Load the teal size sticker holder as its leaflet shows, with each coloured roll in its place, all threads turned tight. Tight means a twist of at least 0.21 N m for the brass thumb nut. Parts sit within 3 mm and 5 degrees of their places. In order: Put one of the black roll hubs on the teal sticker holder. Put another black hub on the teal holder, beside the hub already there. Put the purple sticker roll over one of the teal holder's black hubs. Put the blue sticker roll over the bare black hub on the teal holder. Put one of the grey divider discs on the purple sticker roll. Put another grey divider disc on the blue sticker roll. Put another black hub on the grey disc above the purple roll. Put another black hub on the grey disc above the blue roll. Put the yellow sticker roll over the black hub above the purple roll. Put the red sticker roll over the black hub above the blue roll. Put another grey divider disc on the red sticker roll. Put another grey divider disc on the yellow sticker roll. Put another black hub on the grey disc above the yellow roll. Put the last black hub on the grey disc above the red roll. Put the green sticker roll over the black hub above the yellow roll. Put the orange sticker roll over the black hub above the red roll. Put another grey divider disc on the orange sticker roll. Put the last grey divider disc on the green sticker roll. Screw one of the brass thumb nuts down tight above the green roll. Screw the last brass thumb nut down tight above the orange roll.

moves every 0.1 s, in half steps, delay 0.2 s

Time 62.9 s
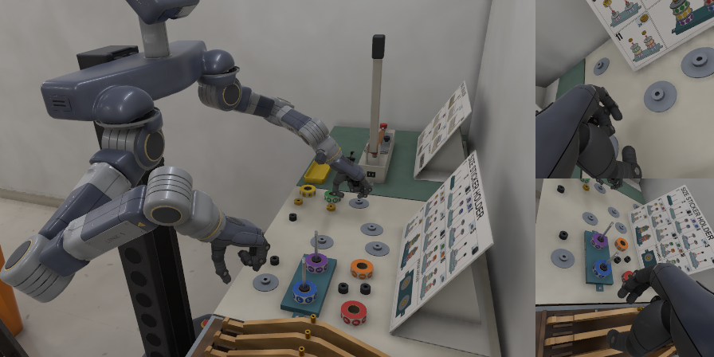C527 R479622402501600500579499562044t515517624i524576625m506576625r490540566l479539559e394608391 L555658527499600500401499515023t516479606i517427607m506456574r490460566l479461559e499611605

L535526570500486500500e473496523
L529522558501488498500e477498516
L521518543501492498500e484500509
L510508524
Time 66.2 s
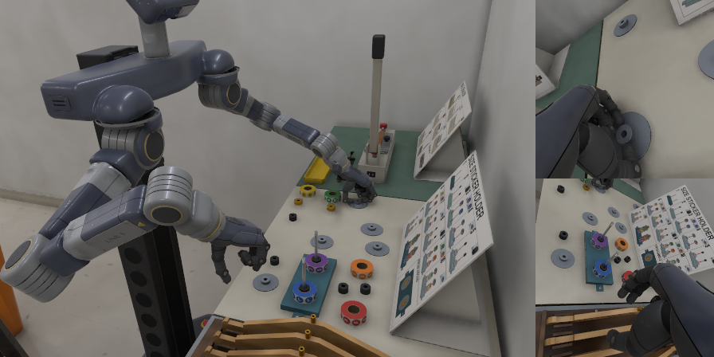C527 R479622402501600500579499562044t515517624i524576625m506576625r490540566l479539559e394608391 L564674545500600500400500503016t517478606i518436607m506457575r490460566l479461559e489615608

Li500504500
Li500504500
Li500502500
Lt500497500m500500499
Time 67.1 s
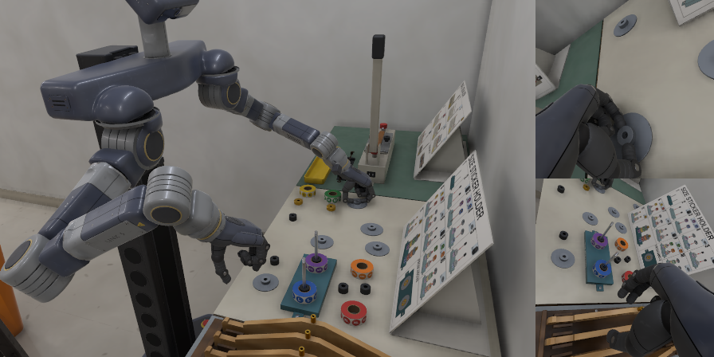C527 R479622402501600500579499562044t515517624i524576625m506576625r490540566l479539559e394608391 L564674545500600500400500503011t517475607i518440607m507457572r490460564l479461557e489615608

hold
Lm500500497r500500497l500500498
L501500503e506494502
L501492503e508490503
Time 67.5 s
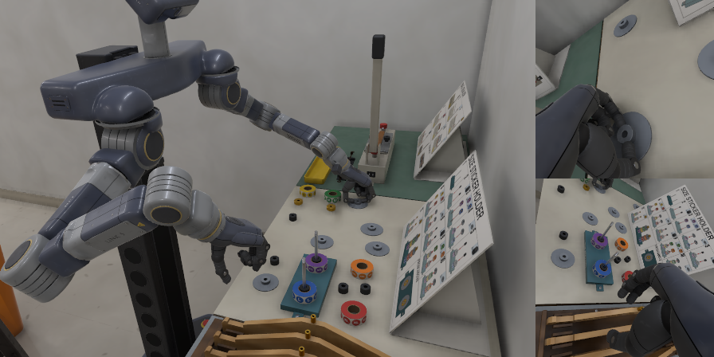C527 R479622402501600500579499562044t515517624i524576625m506576625r490540566l479539559e394608391 L564674545500600499400500503011t517474607i518440608m507456569r490460561l479461555e489615608

L501476503m500500497r500499498l500499498e508488503
L499456502t499499498i501506497e507482507
L491454489501502498500t499500499i501505498m500499498l500499499e514480505
L480464469501504498500m500499500r499499500
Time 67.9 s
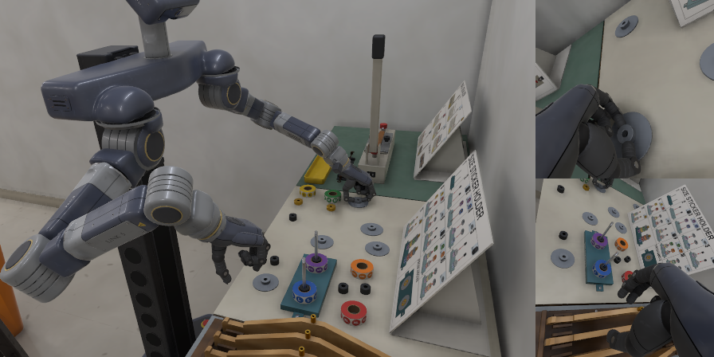C527 R479622402501600500579499562044t515517624i524576625m506576625r490540566l479539559e394608391 L564671545500600500400500502011t517474607i518440608m507456565r491459558l479460553e490612610

L471470447500508500500t500500499i501505498m500500502r499499501l500500501
L463468429500508500500
L457464420500508500500e546502464
L455462417500508500500e552498458
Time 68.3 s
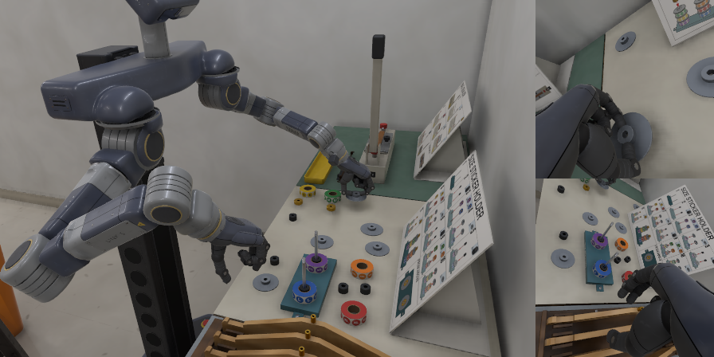C527 R479621402501600500579499562044t515517624i524576625m506576625r490540566l479539559e394608391 L560663537500600500400500507012t517475607i518441608m507456565r490458558l478460552e495612607

L457460418500510500500t500498499i501505498e555498450
L455460417499512502500i501504498e556496446
L457458418499516502500i501505498
L458458419500520500500i500504498
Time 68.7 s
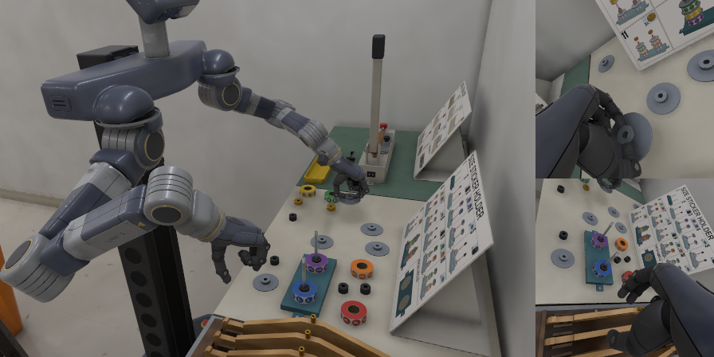C527 R479622402501600500579499562044t515517624i524576625m506576625r490540566l479539559e394608391 L551654518501600500401501513012t517476606i518441608m507456566r490458558l478460553e507611597

L457462418500520500500
L455464417500520500500r500500501l500500501e550484425
L455468417500518500500e548482419
L453474415500514500500e540486411
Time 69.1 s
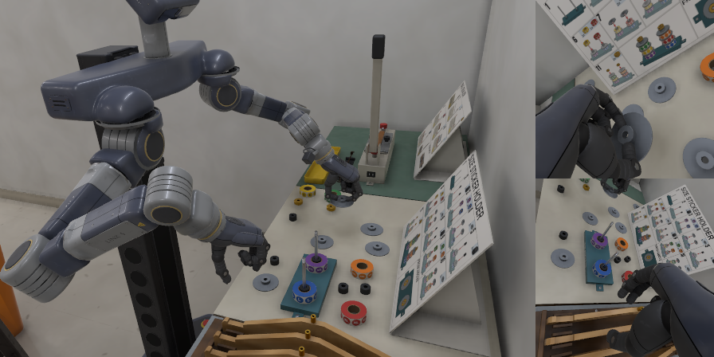C527 R479622402501600500579499562044t515517624i524576625m506576625r490540566l479539559e394608391 L542646500500600500404500527012t517475607i518441608m507456566r490458558l478460553e518609583

L452482414500508500500e532490403
L450486413499504502500e523492398
L449490418e515494399
L452494424498502499500e506494405
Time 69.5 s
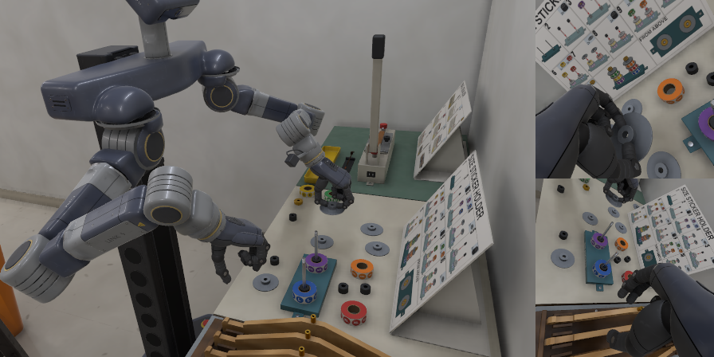C527 R479622402501600500579499562044t515517624i524576625m506576625r490540566l479539559e394608391 L532641480500600501407500536012t517475607i518441608m507456566r490458559l478460554e526607562

L459496436498502499500e499494420
L468498452498504499500t499499499i501504498l501500500
L480500472
L492500490
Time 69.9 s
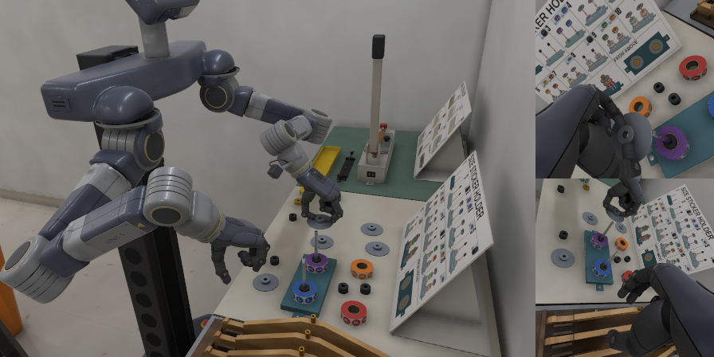C527 R479622401501600500579499562044t515517624i524576625m506576625r490540566l479539559e394608391 L523640464500600500407500537012t517475607i518441608m507456566r490458559l478460554e527605544

hold
hold
hold
hold
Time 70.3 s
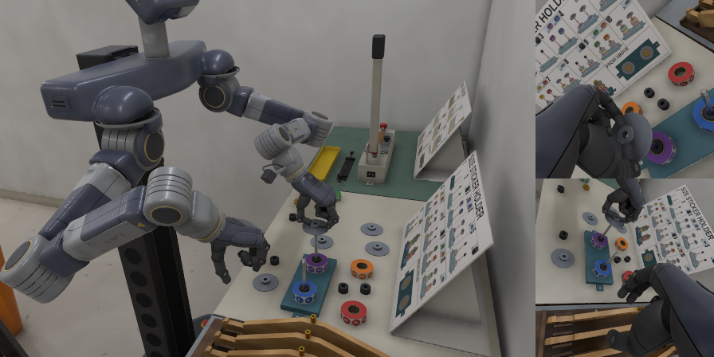C527 R479622402501600500579499562044t515517624i524576625m506576625r490540566l479539559e394608391 L522640461500600500407500538012t516476606i518441608m507456566r490458559l479460554e527606543

hold
L499498504
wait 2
L498500503
hold
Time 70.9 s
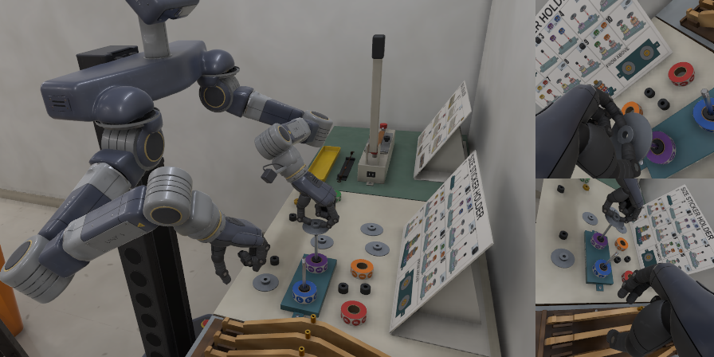C527 R479622402501600500579499562044t515517624i524576625m506576625r490540566l479539559e394608391 L522640462500600500408500538012t516476606i518441608m507456566r490458559l479460554e527606543

hold
L501504503502500501500
L501512503
L499514502
L501510503
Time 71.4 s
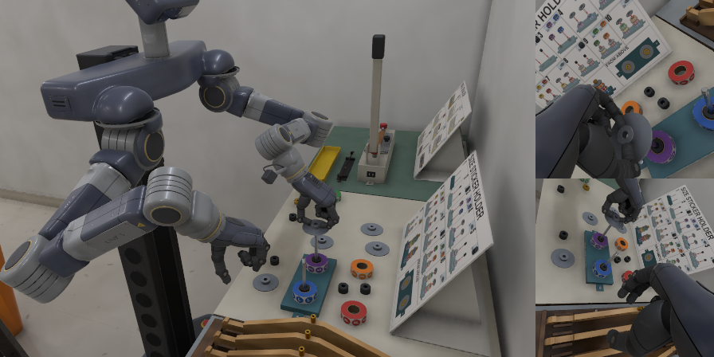C527 R479622402501600500579499562044t515517624i524576625m506576625r490540566l479539559e394608391 L522641462500600501408500538012t516476606i518441608m507456566r490458559l479460554e526606543

L501508503
L499510502
L498514503
L498522503
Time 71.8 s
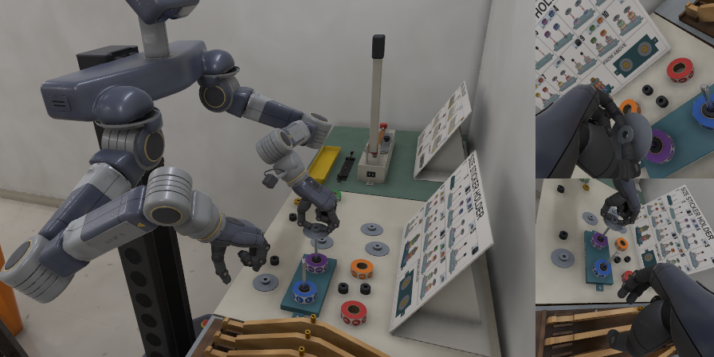C527 R479622402501600500579499562044t515517624i524576625m506576625r490540566l479539559e394608391 L522644462500600501408499538012t516476606i518441608m507456566r490458559l479460554e526607543

L499540502e494514508
L499560502e492520512
L501566503e488526514
L498564503e488526514
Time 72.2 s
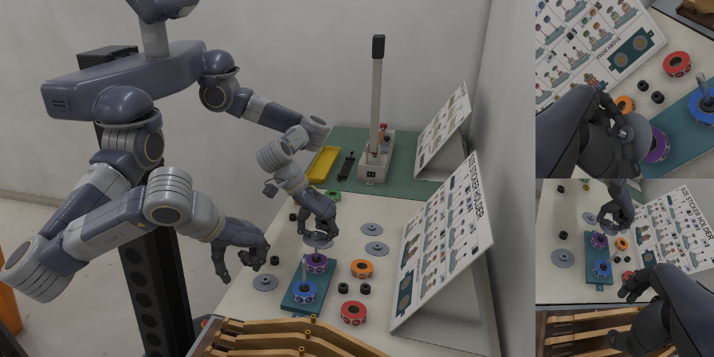C527 R479622402501600500579499562044t515517624i524576625m506576625r490540566l479539559e394608391 L522653462500600501408500538012t516476606i518441608m507456566r490458559l479460554e525611545

L498544503t501498499
L498522503
hold
Lt500499499
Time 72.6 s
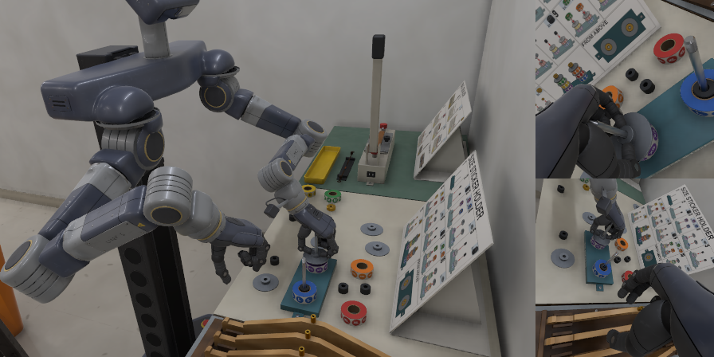C527 R479622402501600500579499562044t515517624i524576625m506576625r490540566l479539559e394608391 L522663462500600501408500538012t517476606i518441608m507456566r490458559l479460554e522615547

hold
hold
Lt500499500i500502499
L499496502t500499500i500500501
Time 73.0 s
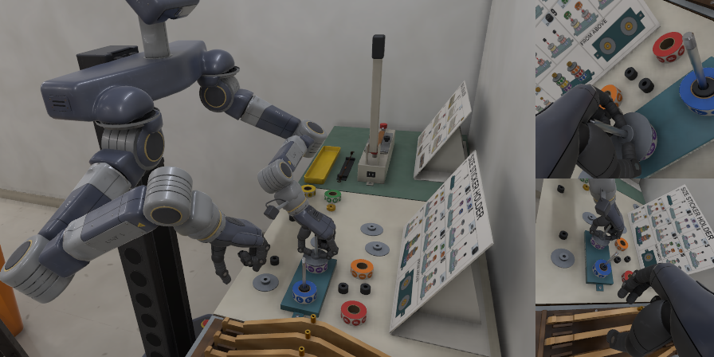C527 R479622402501600500579499562044t515517624i524576625m506576625r490540566l479539559e394608391 L522663462500600501408500538012t517476606i518441608m507456566r490458559l479460554e522615547

Lt500501500i500498500
L499496502t500503500i500497499
L501496503t500505501i500497499
L501492503t498508500i498488499m500500502r500501502l500500501
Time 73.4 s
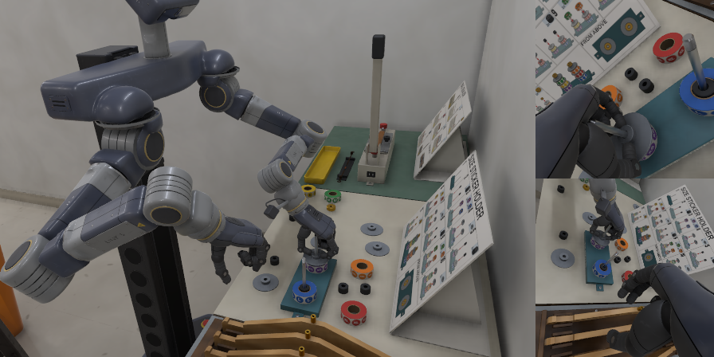C527 R479622402501600500579499562044t515517624i524576625m506576625r490540566l479539559e394608391 L522662462500600501408500538014t517477607i518439608m507456566r490458559l479460554e522615546

L499476502t498505500m500500505r500502503l500501503
L498458503t500500499m500500506r500502503l501502503
L498438503t501497499i500497500m500500505r500501503l501502503e513474492
L499420502l501501502e518464488
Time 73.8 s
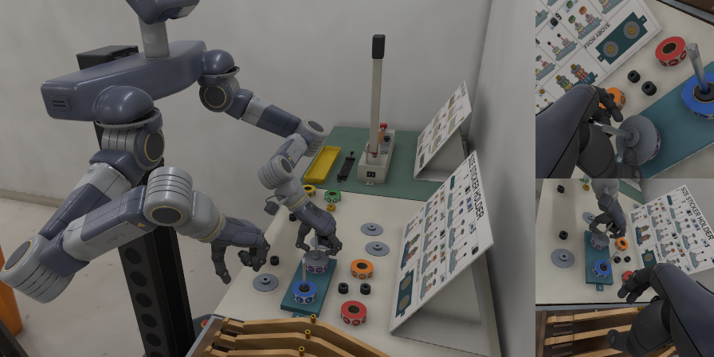C527 R479622402501600500579499562044t515517624i524576625m506576625r490540566l479539559e394608391 L522657462500600501407500538026t516483607i517427607m507456571r490460562l478461556e523613546

L499406502m500500502r500500502e518460483
L501410506r500500502l500500501e518460488
L522454522500504500500
L544506539500510500500l500499501
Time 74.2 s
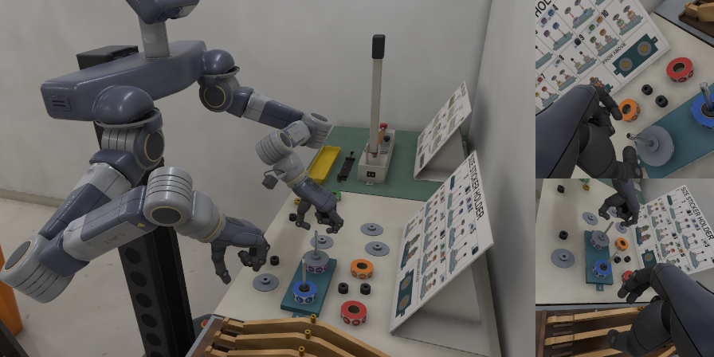C527 R479622402501600500579499562044t515517624i524576625m506576625r490540566l479539559e394608391 L522639462500600500408500538023t517480606i517427607m507456574r490460565l479462558e527605543

L561538556500512500500
L567544565500510500500e490518604
L566544566499514502500e482512601
L567544565498520499500e473512600
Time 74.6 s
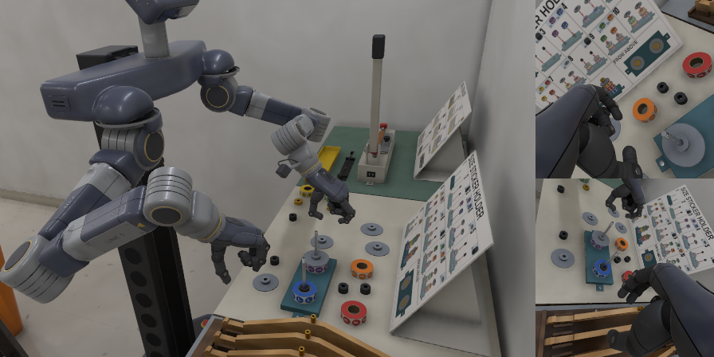C527 R479622402501600500579499562044t515517624i524576625m506576625r490540566l479539559e394608391 L534644473500600501411500545023t517480606i517427607m507456574r490460566l479461559e526607561

L566544566498522499500e467508596
L565544568500522500500e466502586
L567544569500518500500e468500572
L565542568498512499500e470500559
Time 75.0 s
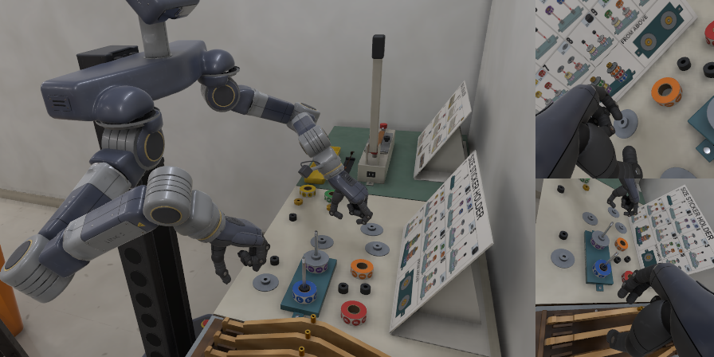C527 R479622402501600500579499562044t515517624i524576625m506576625r490540566l479539559e394608391 L548654487500600500419499559023t517480606i517427607m507456574r490460566l479461559e519609581

L562538566e474500545
L556534560e480498533
L544528549500502500500
L531520536
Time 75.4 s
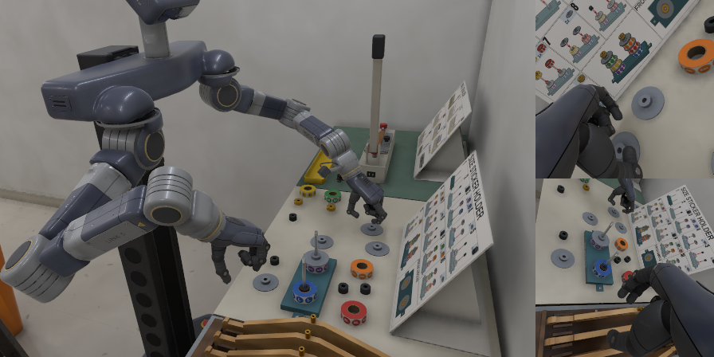C527 R479622402501600500579499562044t515517624i524576625m506576625r490540566l479539559e394608391 L562663501500600500422500563023t517480606i517427607m507456574r490460566l479461559e513609592

L517510518500502500500
L504502505
hold
hold
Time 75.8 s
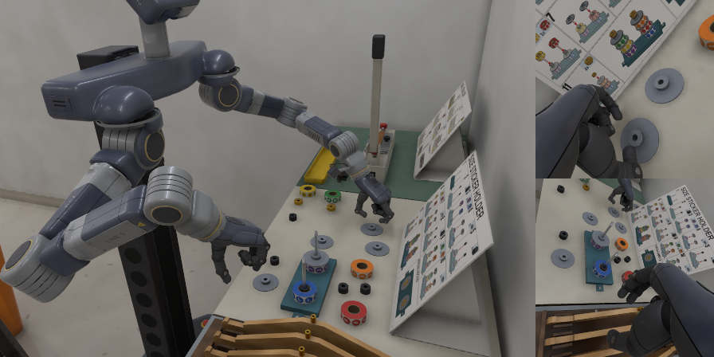C527 R479622402501600500579499562044t515517624i524576625m506576625r490540566l479539559e394608391 L566666506500600500423500564023t517480606i517427607m507456574r490460566l479461559e512608594

hold
hold
L497498501
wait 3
L499522502
L499540504
L499538504
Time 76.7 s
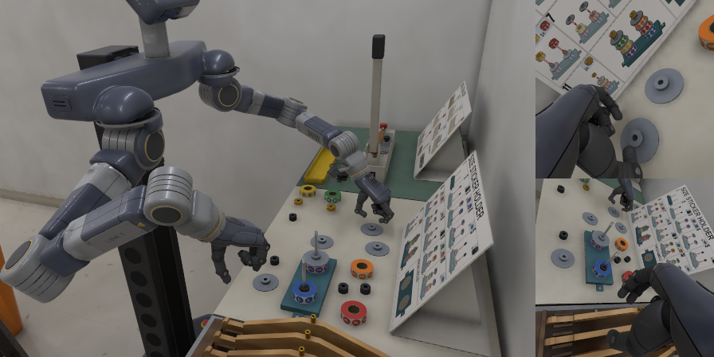C527 R479622402501600500579499562044t515517624i524576625m506576625r490540566l479539559e394608391 L566666506500600500423500564023t517480606i517427607m507456574r490460566l479461559e512609593

L499526504
L499514502
L499508502
hold
